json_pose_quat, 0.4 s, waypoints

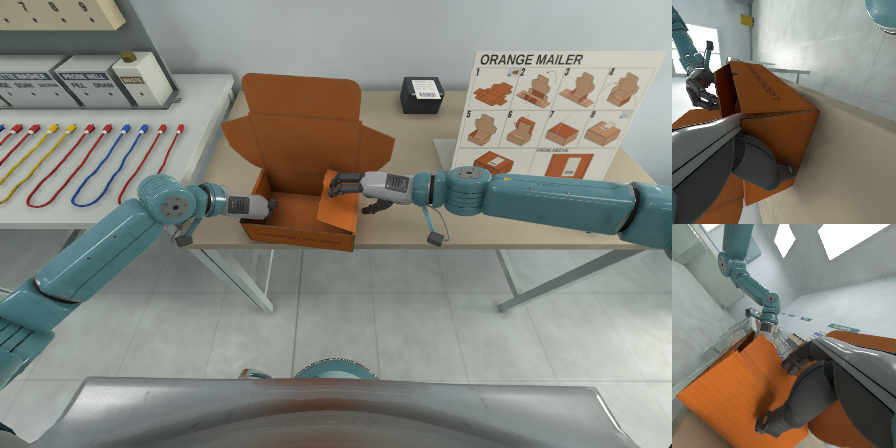R 487 -26 88, 28 55 -79, 9 80 59, 76, tips 15 1 125, 21 93 125, 4 92 125. L 522 193 22, 67 4 -74, 5 99 10, 3, tips 13 -38 123, 19 -56 123, 4 -56 125. Base. Head 1 57. Camera 156 0 500, 55 1 -84, 2 -100 0
{"right": {"position": [0.487, -0.026, 0.088], "rotation": [0.122, 0.086, 0.941, 0.304], "gripper": 0.076, "thumb": [0.015, 0.001, 0.125], "index": [0.021, 0.093, 0.125], "middle": [0.004, 0.092, 0.125]}, "left": {"position": [0.522, 0.193, 0.022], "rotation": [0.358, 0.042, 0.932, 0.037], "gripper": 0.003, "thumb": [0.013, -0.038, 0.123], "index": [0.019, -0.056, 0.123], "middle": [0.004, -0.056, 0.125]}, "base": [0.000, 0.000, 0.000], "head": [0.017, 0.991]}

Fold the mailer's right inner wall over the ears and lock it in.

{"right": {"position": [0.487, -0.018, 0.081], "rotation": [0.152, 0.078, 0.952, 0.253], "gripper": 0.050, "thumb": [0.015, 0.013, 0.125], "index": [0.021, 0.078, 0.125], "middle": [0.004, 0.076, 0.125]}, "left": {"position": [0.521, 0.194, 0.007], "rotation": [0.372, 0.045, 0.926, 0.035], "gripper": 0.000, "thumb": [0.020, -0.073, 0.104], "index": [0.020, -0.037, 0.114], "middle": [0.005, -0.042, 0.118]}}
